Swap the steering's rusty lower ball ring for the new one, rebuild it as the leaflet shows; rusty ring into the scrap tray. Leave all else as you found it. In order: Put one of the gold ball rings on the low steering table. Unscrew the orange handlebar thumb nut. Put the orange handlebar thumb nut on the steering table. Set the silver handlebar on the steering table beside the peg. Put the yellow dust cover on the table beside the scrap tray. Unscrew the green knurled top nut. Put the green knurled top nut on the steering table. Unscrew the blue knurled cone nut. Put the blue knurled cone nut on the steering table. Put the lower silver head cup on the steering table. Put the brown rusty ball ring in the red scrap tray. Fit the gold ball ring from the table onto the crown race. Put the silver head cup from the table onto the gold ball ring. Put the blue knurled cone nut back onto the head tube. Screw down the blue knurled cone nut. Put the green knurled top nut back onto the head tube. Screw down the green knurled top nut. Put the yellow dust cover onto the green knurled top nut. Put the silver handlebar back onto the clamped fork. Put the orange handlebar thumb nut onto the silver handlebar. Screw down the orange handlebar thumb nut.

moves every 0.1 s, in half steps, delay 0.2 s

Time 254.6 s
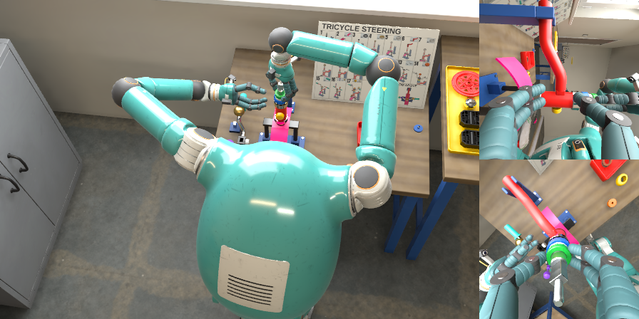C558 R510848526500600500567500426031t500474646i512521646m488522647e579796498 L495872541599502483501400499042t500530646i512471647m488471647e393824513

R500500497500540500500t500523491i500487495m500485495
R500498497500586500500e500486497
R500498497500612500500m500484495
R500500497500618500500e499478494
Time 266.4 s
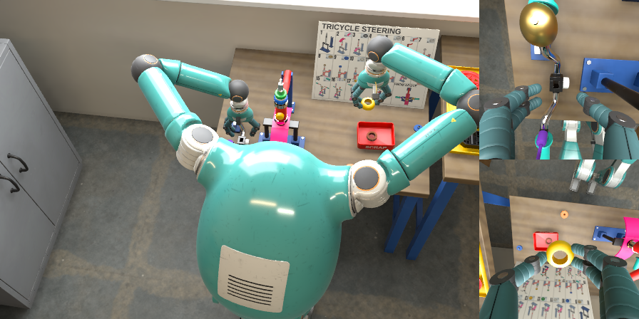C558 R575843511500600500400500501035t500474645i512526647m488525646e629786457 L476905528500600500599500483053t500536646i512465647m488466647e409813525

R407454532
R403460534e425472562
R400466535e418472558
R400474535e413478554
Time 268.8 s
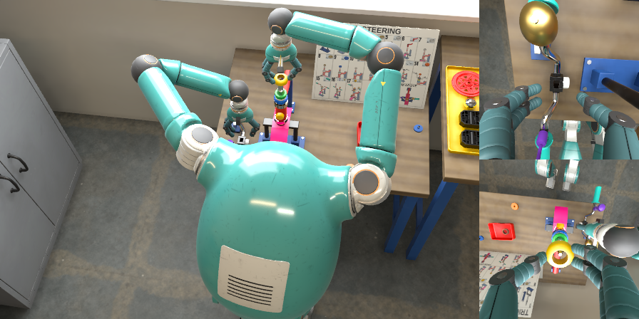C558 R510830526500600500400500502035t500474645i512526647m488525646e576775491 L476905528500600500599500483053t500536646i512465647m488466647e409813525

R502538501e504512505
R500540500e502510504
R498538499
R500534500
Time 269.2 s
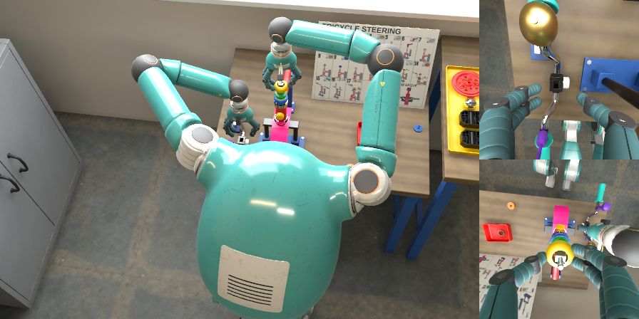C558 R510839526500600500400500502035t500474645i512526647m488525646e577779493 L476905528500600500599500483053t500536646i512465647m488466647e409813525

R501520498
R500508497t500508498i500492498m500494499
Rt500507499i500493498m500495499
Rt500508498i500492498m500494499
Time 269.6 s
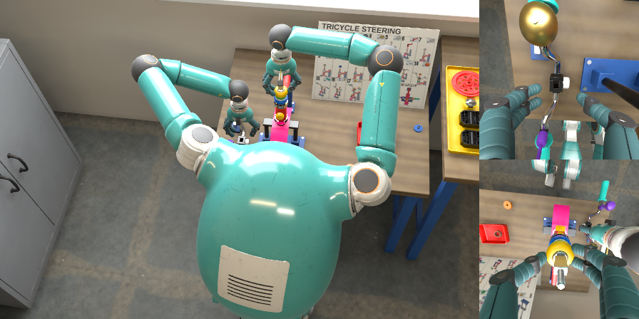C558 R510845526500600500400500502035t500474645i512526647m488525646e578781494 L476905529500600500599500483053t500536646i512465647m488466647e409813525

Rt500509498
Rm500493498
Rt500507498i500494498m500495499 L500504500
Rt500502500i500498500m500498500 L500522500
Rt500499500i500501500m500501500 L502540501
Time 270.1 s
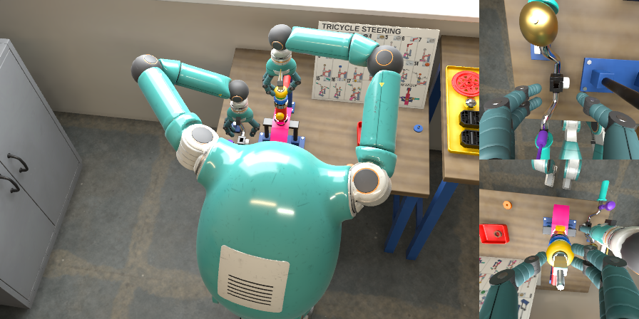C558 R510845526500600500400500502035t500474645i512526647m488525646e578782494 L476905529500600500599500483053t500536646i512465647m488466647e409813525

Rt500498500i500502500m500502500 L500548503
Rt500497500i500503500m500504500 L499546502
Rt500496500i500504500m500504500 L500538500
R500496500t500497500 L500528500t500496500i500504500m500504500
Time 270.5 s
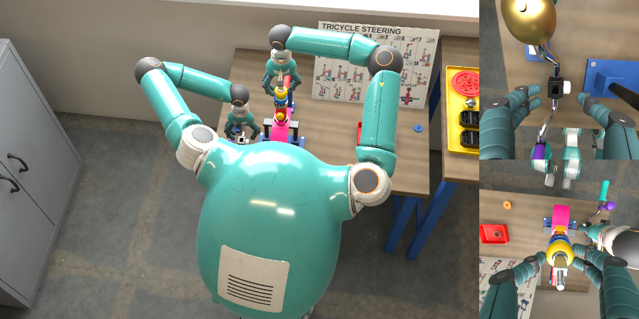C558 R510845526500600500400500502038t500472646i512527647m488526647e578782494 L476913529500600500599500483053t500536646i512465647m488466647e411818526

R502474501i500502500 L500516500t500488500i500512500m500512500
R502452501 L500506500500502500500t500488500i500512500m500512500
R500438500 L500500500t500495499i500504499m500504499
R500434500e493468485 Lt500484494i500510496m500511496
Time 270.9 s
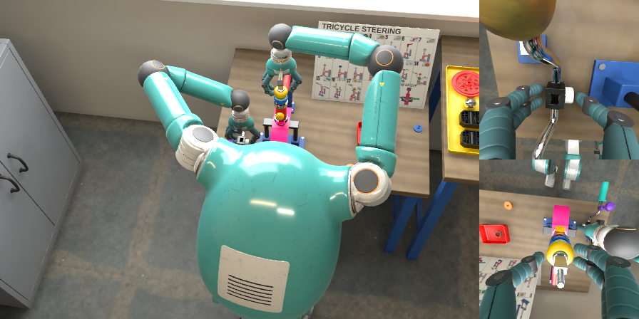C558 R510843526500600500400500502045t500468646i512531647m488530647e578781493 L476919529500600500599500483044t500531646i512470647m488470647e412822527

R503434500e494466484 L500500500500498500500t500470487i500521492m500521492
R507440497t500501500i500499500m500499500 Lt500462480i500530488m500530488
R521458490t500506499i500496499m500496499 Li500530488m500530488
R538476480t500502500i500497500m500498500 Lt500462480i500533487m500533487
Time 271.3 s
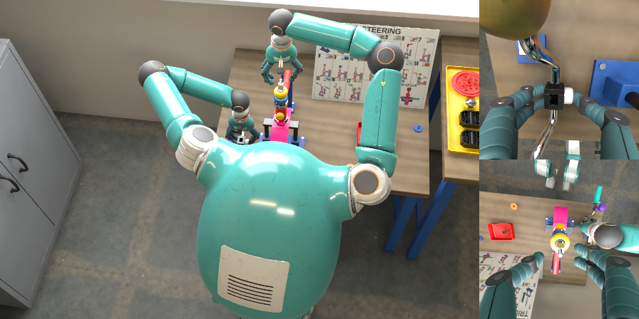C558 R510829526500600500400500502045t500468646i512531647m488530647e577774490 L476919529500600500599500483036t500527645i512473646m488473646e412822527

R563490469t500507499i500494499m500494499
R583500458t500499500i500500501m500500501e585496466
R593512455i500501500m500501500e593500458
R594522453e594510453
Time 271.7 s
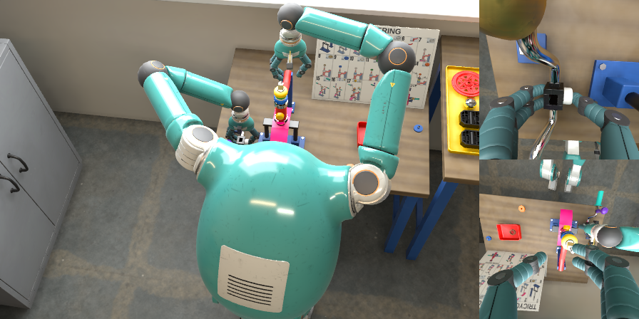C558 R519822522500600500400500502038t500472645i512527646m488527646e585772487 L476919529500600500599500483035t500525644i512473646m488473646e412822527

R590536455e588520454
R586546457e582524452
R582552460e576528451
R579560460e570532449
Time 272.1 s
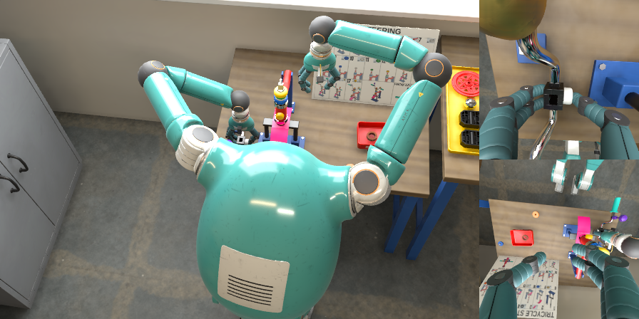C558 R539827512500600501400500502040t500471645i512528646m488528646e606774476 L476919529500600500599500483035t500525644i512473646m488473646e412822527

R571570464
R562578468
R549588476
R537596482
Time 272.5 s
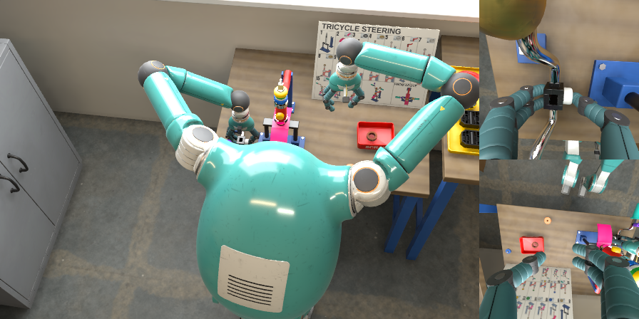C558 R557840503500600500400500502040t500471645i512528646m488528646e622781465 L476919529500600500599500483035t500525644i512473646m488473646e412822527

R524602487e518540495
R513604492e510540507
R509604494e504546515
R511606495e504548515
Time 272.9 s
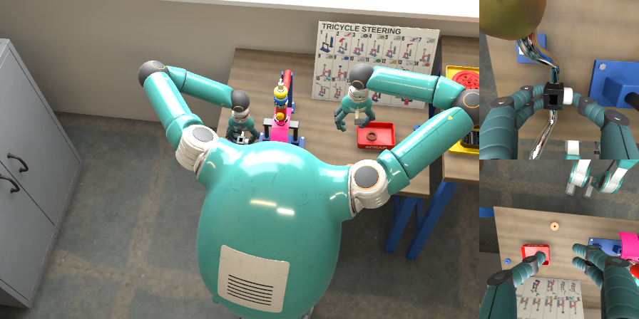C558 R565862499500600500400500502040t500471645i512528646m488528646e629791461 L476919529500600500599500483035t500525644i512473646m488473646e412822527

R511606495
R509606494
R508606496 Lm500533486
R508602496
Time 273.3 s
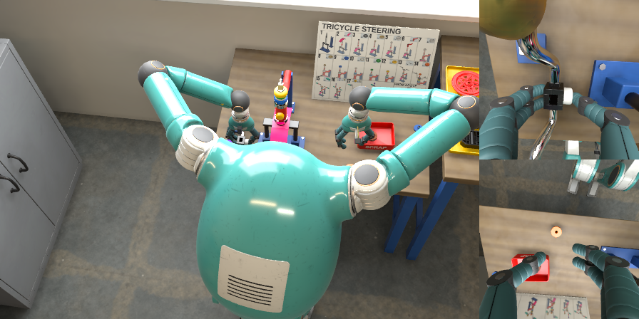C558 R567885498500600500400500502040t500471645i512528646m488528646e630802464 L476919529500600500599500483035t500525644i512473646m488473646e412822527

R508584496
R506562495500498500500
R504532498 Lt500463481
hold
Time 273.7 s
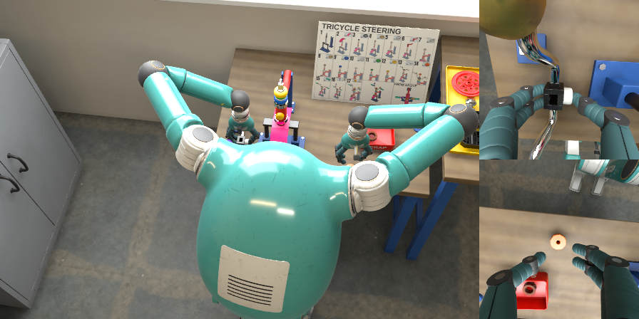C558 R569907497500600500400500502040t500471645i512528646m488528646e629815467 L476919529500600500599500483035t500525644i512473646m488473646e412822527

R500500500
hold
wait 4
L500476500
L500450500e492466497
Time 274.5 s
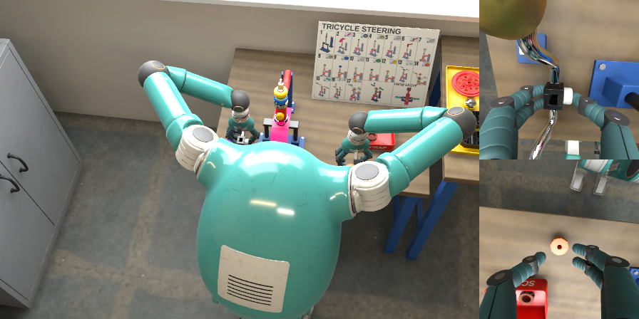C558 R570911497500600500400500502040t500471645i512528646m488528646e629817467 L476919529500600500599500483035t500525644i512473646m488473646e412822527

L501430506i500533486e489452495
L503418510
L504404515
L503396519
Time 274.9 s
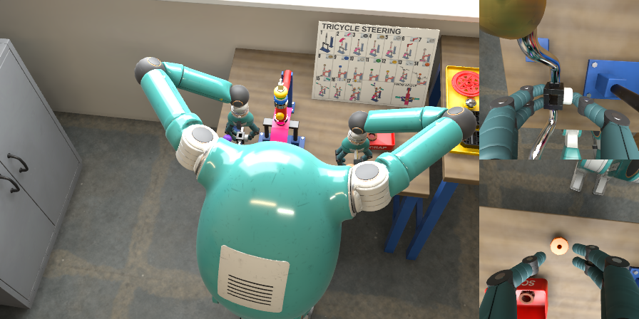C558 R570911497500600500400500502040t500471645i512528646m488528646e629817467 L476910529500600500599500483035t500525644i512473646m488473646e410816526

L504392522
L505392518500502500500
L507392515e495450487
L509392511502502501500e502450490
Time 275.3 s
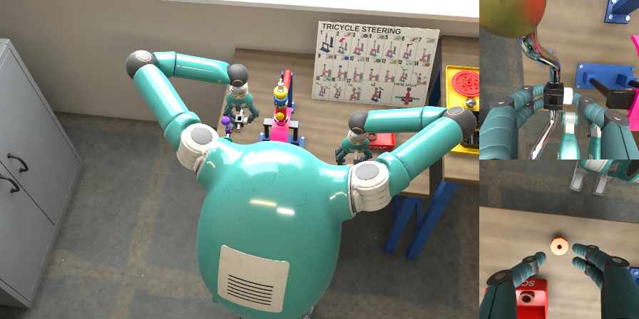C558 R570911497500600500400500502040t500471645i512528646m488528646e629817467 L477888533500600500599500483035t500525644i512473646m488473646e407805523

L509392509502504501500
L509390504499504502500
L510390502499504502500
L513392499500506500500
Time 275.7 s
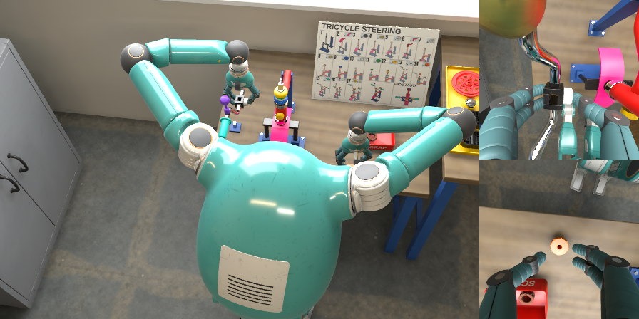C558 R570911497500600500400500502040t500471645i512528646m488528646e629817467 L479864536500600501598500481035t500525644i512473646m488473646e406795520

L511392498500506500500e515458493
L511394498500506500500
L517400497500514500500m500534486
L523412494500526500500
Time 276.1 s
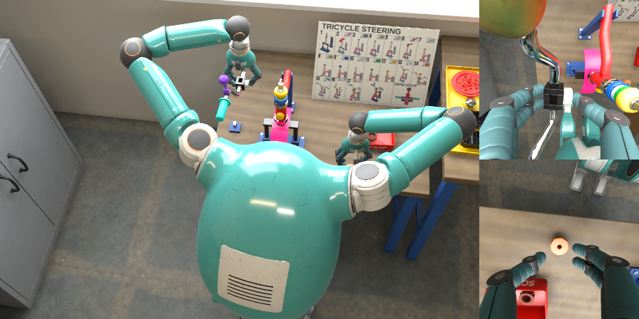C558 R570911497500600500400500502040t500471645i512528646m488528646e629817467 L481840536500600500597500477035t500525644i512473646m488473646e408787519

L531438490502540501500
L535464488500550503500
L538486488499556502500
L539496486500560500500e536496515
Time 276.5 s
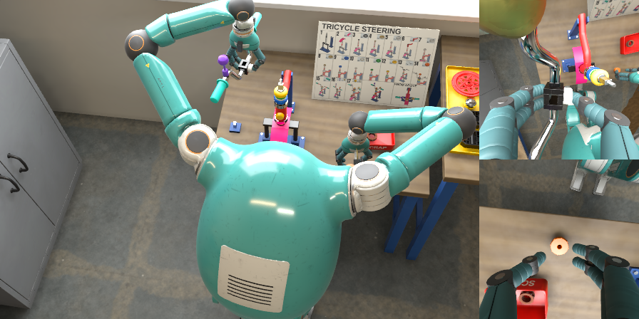C558 R570911497500600500400500502040t500471645i512528646m488528646e629817467 L486822534501600500591500459035t500525644i512473646m488473646e414781520

L539502486500560500500e532496513
L539502486501560498500
L539502486501560498500t500463482
L538504488500560500500
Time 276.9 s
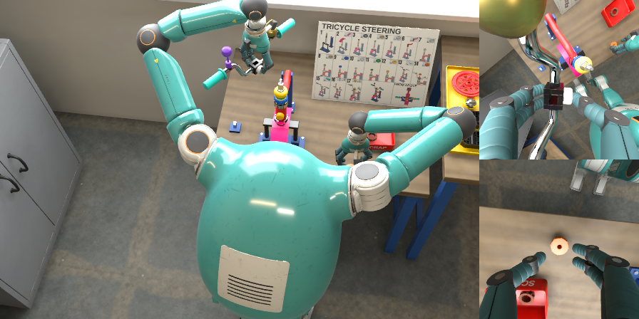C558 R570911497500600500400500502040t500471645i512528646m488528646e629817467 L495820531499600500564500423035t500525644i512473646m488473646e422780524

L538504488500560500500
L539502486500560500500
L536502486500558500500e536504511
L532504489500552500500e531500507
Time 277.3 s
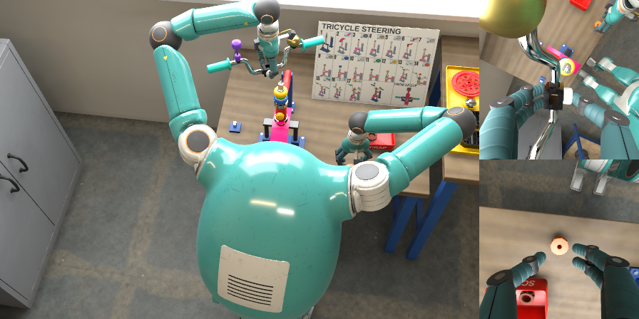C558 R570911497500600500400500502040t500471645i512528646m488528646e629817467 L503822528500600500523500403035t500526644i512473646m488473646e430782527

L523506492501534498500
L511510495501516498500
L501508498500506500500
hold
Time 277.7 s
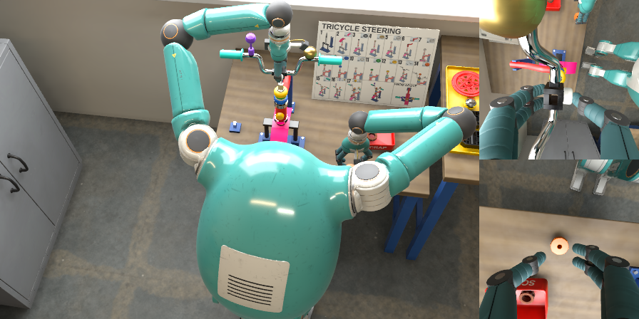C558 R570911497500600500400500502040t500471645i512528646m488528646e629817467 L510823526500600500486500401035t500526644i512473646m488473646e437783529

hold
hold
hold
hold
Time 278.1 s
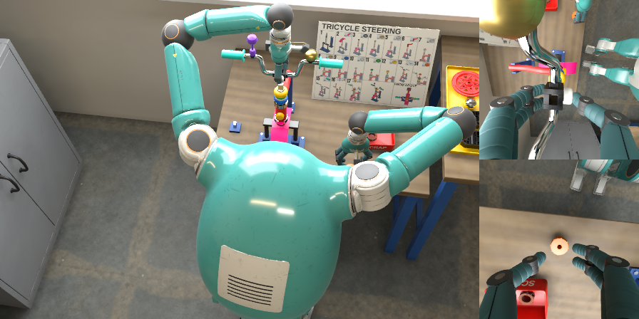C558 R570911497500600500400500502040t500471645i512528646m488528646e629817467 L510824525500600500483500401035t500526644i512473646m488473646e438784530

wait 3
L502504497503500495500
L503510495505500493500
L500514497505500496500
L500518500
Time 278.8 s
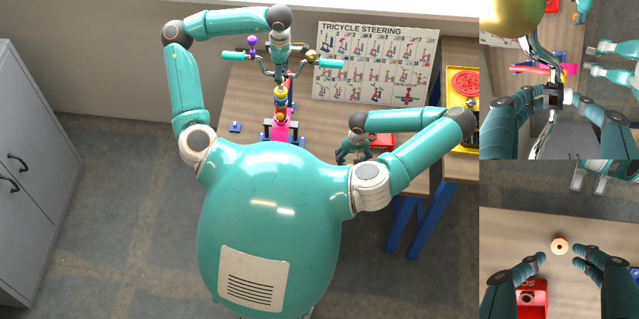C558 R570911497500600500400500502040t500471645i512528646m488528646e629817467 L511825525502600501483501401035t500526644i512473646m488473646e437784530

L501518498m500534485
L500516500
L500508500
hold
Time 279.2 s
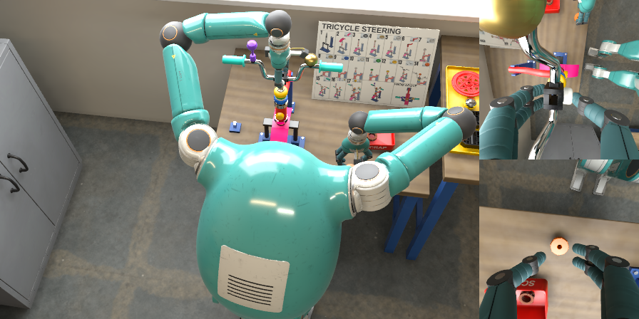C558 R570911497500600500400500502040t500471645i512528646m488528646e629817467 L511829525503600503483503401035t500526644i512473646m488473646e436786530

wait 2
L500500500
L500504500
L500508500
L500510500
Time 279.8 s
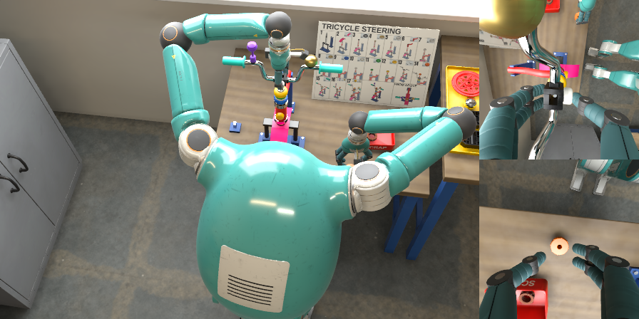C558 R570911497500600500400500502040t500471645i512528646m488528646e629817467 L511830525503600503483503401035t500526644i512473646m488473646e436787530

L500510500
L500510500
L500510500
L500510500
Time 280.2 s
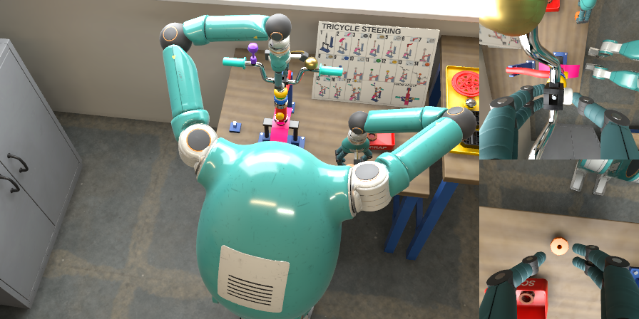C558 R570911497500600500400500502040t500471645i512528646m488528646e629817467 L511832525503600503483503401035t500526644i512473646m488474646e436788531

L500510500
L500510500t500463482
L500508500
L502508501i500534485
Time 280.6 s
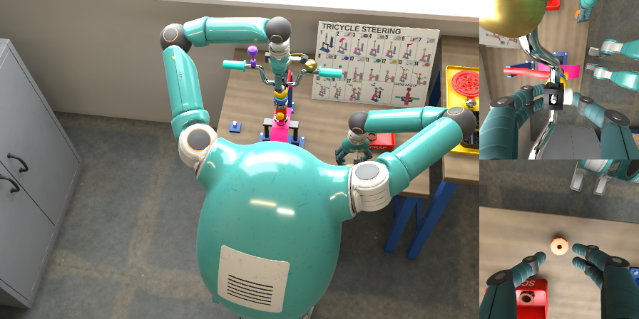C558 R570911497500600500400500502040t500471645i512528646m488528646e629817467 L511835525502600503483503401035t500526644i512473646m488474646e435789531

L502508501
L500510500
L500508500
L500504500i500533486
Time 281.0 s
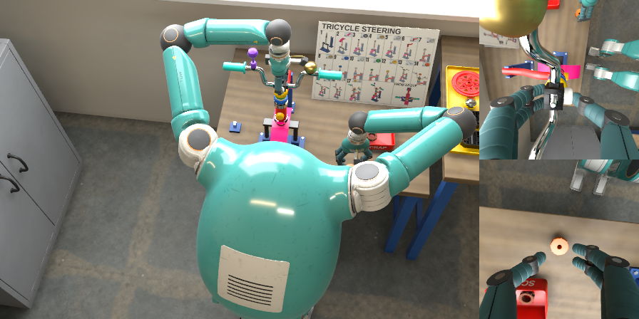C558 R570911497500600500400500502040t500471645i512528646m488528646e629817467 L511837525503600503483503401035t500526644i512474646m488474646e435790531

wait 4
L500500500
hold
hold
hold
R500518500 L502502501500502500500t500470487i500527489m500528489
R500534500 L502504501t500488496i500511497m500511497
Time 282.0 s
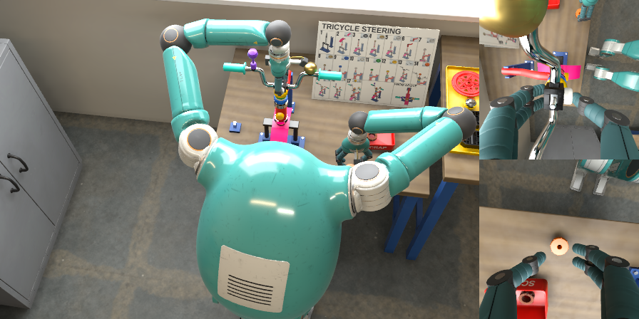C558 R570911497500600500400500502040t500471645i512528646m488528646e629817467 L511838525503600503483503401035t500526644i512474646m488474646e435791532

R500538500 Lt500501500i500499500m500499500
R500534500 Lt500501500i500498500m500498500
R500528500 Lt500502500i500497500m500497500
R501524498t500503500i500496500m500496500 Lt500503500i500496500m500496500
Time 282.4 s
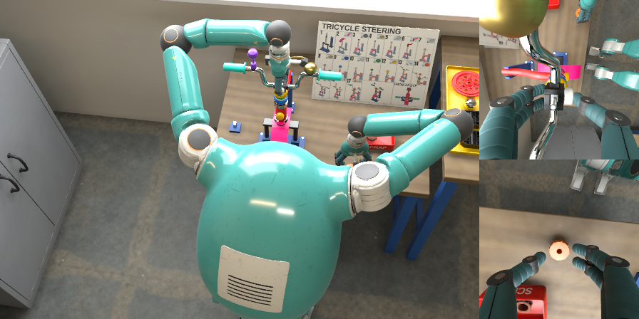C558 R569917497500600500400500502040t500471645i512528646m488528646e628821468 L511838525503600503483503402037t500528644i512473646m488473646e435791532

R500512500500502500500t500504500i500495500m500495500 L500502500t500506500i500495500m500494500
Rt500504500 L500498500t500506500
R500500500t500504500i500495500m500495500 L498482499t500504501
Rt500504500i500496500m500496500 L500464500
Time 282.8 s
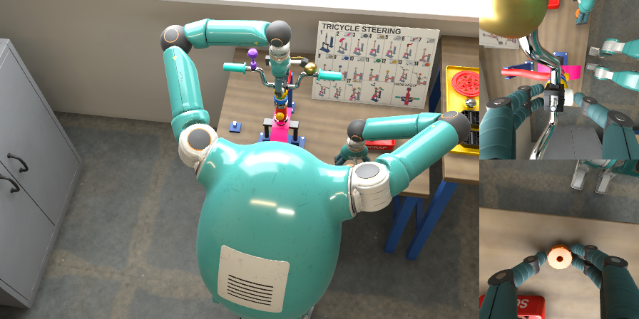C558 R570922497500600500400500502035t500473645i512525646m488525646e627824469 L511838525503600503482503402046t500532645i512469646m488468646e435791532

R500500500500498500500t500501500i500499500m500499500 L500454500500498500500
Rt500506499i500496499m500497499 L501452498i500499500
Rt500511497i500492498m500493498 L500454500
Rt500512496i500491497m500492497 L500462500
